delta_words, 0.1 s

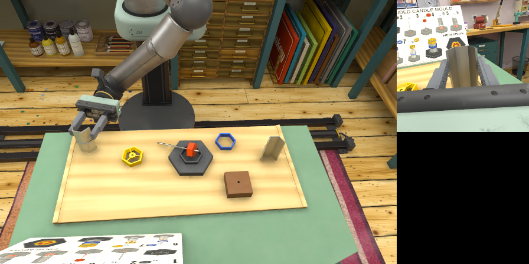R -270 592 455, -18 -10 -98, -98 1 18, 48. Camera 1401, 4 78 62, 100 -5 0

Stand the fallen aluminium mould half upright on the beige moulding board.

R left 1 down 2 near 1 tipaway 0 close 10
